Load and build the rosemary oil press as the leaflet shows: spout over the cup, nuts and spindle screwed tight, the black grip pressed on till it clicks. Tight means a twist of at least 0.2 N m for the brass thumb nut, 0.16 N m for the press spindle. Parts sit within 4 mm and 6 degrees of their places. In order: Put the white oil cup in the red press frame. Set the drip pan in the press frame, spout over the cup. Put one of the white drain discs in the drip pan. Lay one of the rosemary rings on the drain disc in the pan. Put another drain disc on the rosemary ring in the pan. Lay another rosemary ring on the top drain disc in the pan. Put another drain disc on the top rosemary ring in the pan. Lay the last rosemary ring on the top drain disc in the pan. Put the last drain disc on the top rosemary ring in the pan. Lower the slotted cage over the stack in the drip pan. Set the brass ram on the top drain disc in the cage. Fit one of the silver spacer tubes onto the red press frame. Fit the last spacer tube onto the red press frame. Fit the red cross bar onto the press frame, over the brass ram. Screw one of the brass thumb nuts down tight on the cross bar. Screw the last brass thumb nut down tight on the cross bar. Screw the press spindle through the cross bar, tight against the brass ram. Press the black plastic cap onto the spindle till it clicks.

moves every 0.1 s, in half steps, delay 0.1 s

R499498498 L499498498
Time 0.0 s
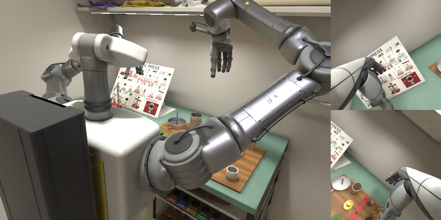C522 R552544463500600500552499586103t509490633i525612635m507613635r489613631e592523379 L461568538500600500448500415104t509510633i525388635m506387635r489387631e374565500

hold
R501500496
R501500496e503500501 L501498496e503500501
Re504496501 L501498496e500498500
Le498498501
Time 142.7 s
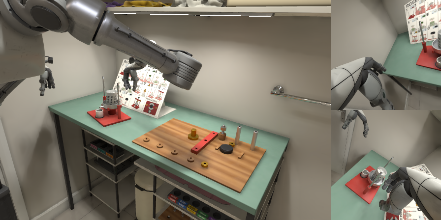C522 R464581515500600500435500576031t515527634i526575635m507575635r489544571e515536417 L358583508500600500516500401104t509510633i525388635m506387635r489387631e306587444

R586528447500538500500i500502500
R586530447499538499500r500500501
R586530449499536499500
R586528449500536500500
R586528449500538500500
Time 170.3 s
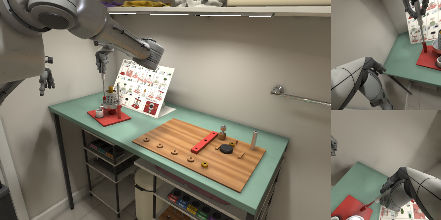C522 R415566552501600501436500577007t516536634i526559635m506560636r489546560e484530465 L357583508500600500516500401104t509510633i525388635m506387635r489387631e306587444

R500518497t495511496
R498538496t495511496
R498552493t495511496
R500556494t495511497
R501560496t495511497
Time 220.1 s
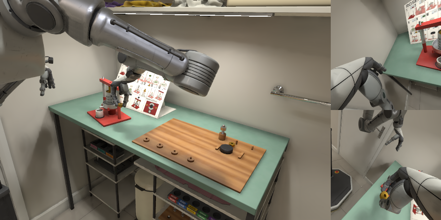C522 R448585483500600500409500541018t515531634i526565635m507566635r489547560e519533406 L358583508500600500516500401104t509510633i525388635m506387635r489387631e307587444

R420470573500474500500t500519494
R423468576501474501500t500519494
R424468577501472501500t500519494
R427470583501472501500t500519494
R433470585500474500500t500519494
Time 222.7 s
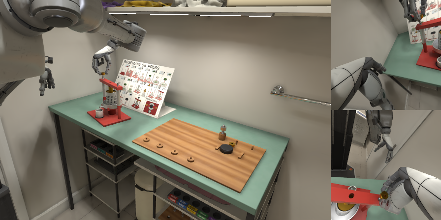C522 R415569552500600500404500471018t515531633i526565635m507566635r489547560e465515481 L357583508500600500516500401104t509510633i525388635m506387635r489387631e306587444

R504498493t499518495
Rt499519494
Rt499519494
Rt498519494
Rt498519494
R500498497t498519494
R500500497t498519494
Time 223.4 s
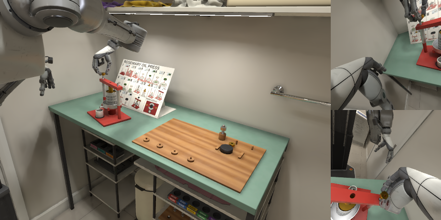C522 R415569551500600500404500471018t515531634i526565635m507566635r489547560e466515480 L357583508500600500516500401104t509510633i525388635m506387635r489387631e306587444

R500502497t498519494
R500504497t498519494
R500506497t498519494
R500508497t498519494
R501508496t498519494
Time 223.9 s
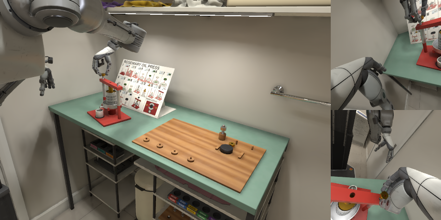C522 R415571552500600500404500471018t515531634i526565635m507566635r489547560e465516481 L357583508500600500516500401104t509510633i525388635m506387635r489387631e306587444

R501508496t498519494
R500498497t498519494
Rt498519494
R501492496t498519494
Rt498519494
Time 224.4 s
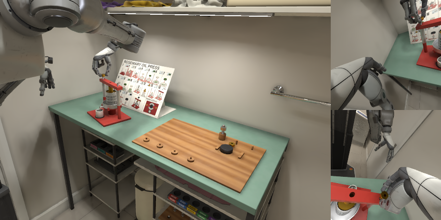C522 R415571552500600500404500471018t515531634i526565635m507566635r489547560e465516481 L357583508500600500516500401104t509510633i525388635m506387635r489387631e306587444

Rt498519494
Rt498519494
Rt498519494
R503500497t498519494
R504500498t498519494
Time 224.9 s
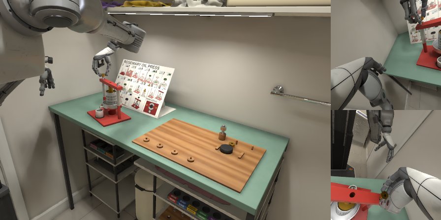C522 R415571552500600500404500471018t515531634i526565635m507566635r489547560e465516481 L357583508500600500516500401104t509510633i525388635m506387635r489387631e306587444

R501500499t497519494
R499500499t497518494
R498502496t497518494
Rt497518494
R501498493t497519494
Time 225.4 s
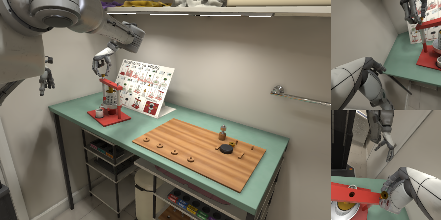C522 R415572552500600500404500471018t515531634i526565635m507566635r489547560e464516481 L357583508500600500516500401104t509510633i525388635m506387635r489387631e306587444

R500498492t497519494
R503498491t497519494
Rt497519494
R506498497t497518494
Rt497518494
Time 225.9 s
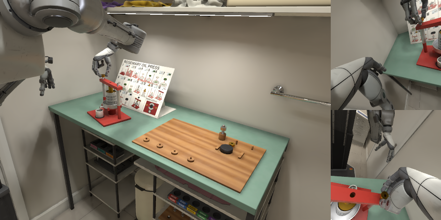C522 R415572551500600500404500471018t515531634i526565635m507566635r489547560e465517480 L357583508500600500516500401104t509510633i525388635m506387635r489387631e306587444

R504498498t497518494
Rt497518494
Rt497518494
R501498496t497518494
Rt497518495
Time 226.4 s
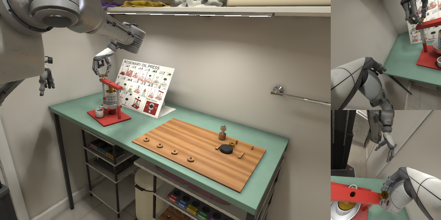C522 R415572552500600500404500471018t516532633i526565635m507567635r489547560e465516480 L357583508500600500516500401104t509510633i525388635m506387635r489387631e306587444

Rt497518494
Rt496518494
Rt496518494
Rt496518494
R501502496t496518494
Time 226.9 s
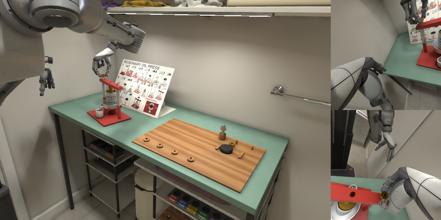C522 R415572552500600500404500471018t515531633i526565635m507567635r489547560e465516480 L357583508500600500516500401104t509510633i525388635m506387635r489387631e306587444

R501506496t496518494
R501506496t496518494
R501504496t496518494
Rt496518495
Rt496518495
